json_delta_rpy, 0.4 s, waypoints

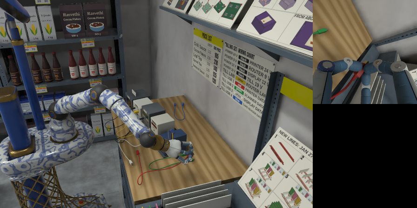R 596 -530 1010, 84 -15 -53, 10 -90 42, 6, tips 0 -14 133, 6 3 130, -9 8 132. Base. Camera 47 -1327 1790, 37 81 -46, 90 -43 -2

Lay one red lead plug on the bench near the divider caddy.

{"arm": {"position": {"x": 35.8, "y": 4.7, "z": -38.8}, "rotation": {"roll": -0.2, "pitch": 0.1, "yaw": -1.8}, "grip": 0.00, "thumb": {"thumb_x": 0.0, "thumb_y": 4.3, "thumb_z": -3.1}, "index": {"index_x": 0.9, "index_y": 0.0, "index_z": 0.9}, "middle": {"middle_x": 4.1, "middle_y": -6.1, "middle_z": -4.7}}, "base": {"forward": -0.1, "left": 0.0, "turn_left": 0.0}}
